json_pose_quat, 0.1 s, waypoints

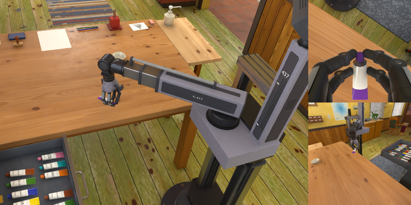R 484 -377 849, -9 14 -99, 83 55 0, 8, tips 19 -11 146, 18 13 146, -18 19 146, -18 -19 146. Camera 852 834 2030, -33 -66 -68, -92 37 10
{"arm": {"position": [0.484, -0.377, 0.849], "rotation": [0.074, -0.472, -0.878, -0.039], "gripper": 0.008, "thumb": [0.019, -0.011, 0.146], "index": [0.018, 0.013, 0.146], "middle": [-0.018, 0.019, 0.146], "ring": [-0.018, -0.019, 0.146]}}

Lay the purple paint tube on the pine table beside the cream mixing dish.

{"arm": {"position": [0.484, -0.377, 0.882], "rotation": [0.069, -0.472, -0.878, -0.037], "gripper": 0.000, "thumb": [0.019, 0.001, 0.140], "index": [0.018, -0.006, 0.137], "middle": [-0.018, 0.000, 0.138], "ring": [-0.018, 0.000, 0.139]}}
